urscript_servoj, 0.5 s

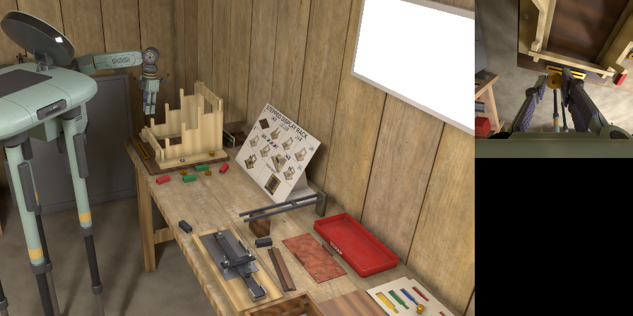R joints -47 116 74 103 55 104 -39, 631 -76 203, -12 5 -99, -41 -91 0, 27. Torso joints 610. Base. Camera -982 -1281 1051, 80 37 -48, 44 -90 4
servoj([-0.8231, 2.0315, 1.2847, 1.8006, 0.9684, 1.8154, -0.6758])
rq_move(197)
set_torso([0.610])
set_base([0.000, 0.000, 0.0000])

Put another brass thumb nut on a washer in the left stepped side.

servoj([-0.7562, 2.0222, 1.4442, 1.5034, 1.0321, 1.8053, -0.7828])
rq_move(217)
